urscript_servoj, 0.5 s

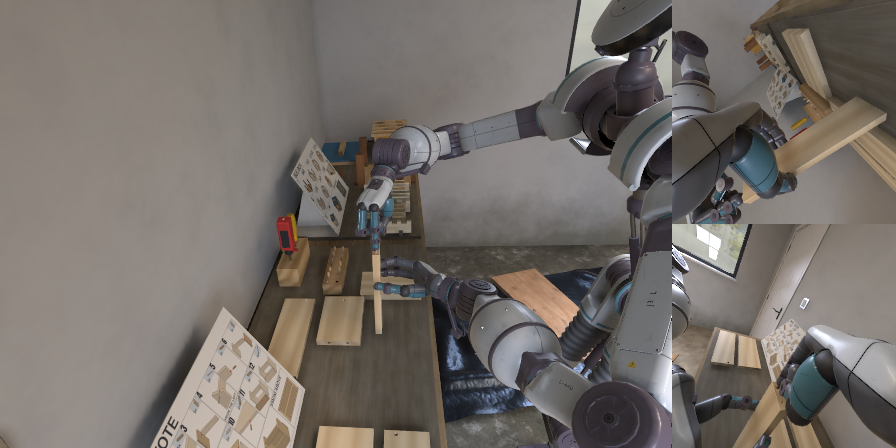R joints 71 41 -61 116 73 -48 6, 600 64 1122, 6 36 -93, 44 83 35, 0, tips 30 54 100, 26 60 154, 8 55 93. L joints 55 54 -86 126 -56 -40 14, 588 55 1006, 100 0 3, 0 100 4, 48, tips 20 -22 153, 29 -91 155, 5 -91 154. Torso joints 545. Base. Camera 535 980 1704, 15 -86 -49, -99 -12 -9
servoj([1.2366, 0.7124, -1.0686, 2.0326, 1.2744, -0.8441, 0.1014]) # right
rq_move(255) # right
set_thumb([0.030, 0.054, 0.100]) # right
set_index([0.026, 0.060, 0.154]) # right
set_middle([0.008, 0.055, 0.093]) # right
servoj([0.9639, 0.9468, -1.5087, 2.2052, -0.9776, -0.6942, 0.2487]) # left
rq_move(152) # left
set_thumb([0.020, -0.022, 0.153]) # left
set_index([0.029, -0.091, 0.155]) # left
set_middle([0.005, -0.091, 0.154]) # left
set_torso([0.545])
set_base([0.000, 0.000, 0.0000])

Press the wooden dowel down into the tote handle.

servoj([1.2871, 0.7029, -1.0489, 2.0440, 1.2982, -0.9082, 0.1358]) # right
set_index([0.026, 0.058, 0.153]) # right
servoj([0.9645, 0.9468, -1.5124, 2.2051, -0.9720, -0.6942, 0.2419]) # left
rq_move(183) # left
set_thumb([0.026, -0.064, 0.140]) # left
set_index([0.029, -0.063, 0.147]) # left
set_middle([0.006, -0.076, 0.149]) # left
set_base([0.000, 0.000, 0.0003])
